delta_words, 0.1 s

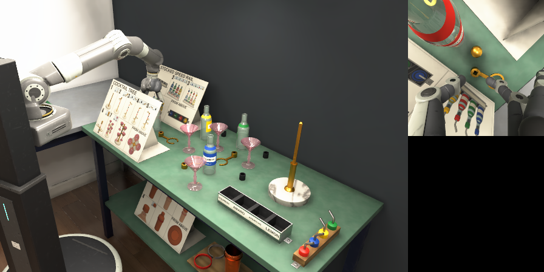R -284 794 1831, -11 99 -7, -99 -10 12, 44, tips 0 -35 176, 30 124 157, 0 33 179, -30 124 157. Base. Camera 879, 1 47 88, 100 -3 0

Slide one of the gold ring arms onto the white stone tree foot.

R left 1 down 17 away 1 ccw 1t500500500i500500500m500500500r500500500 B500500500
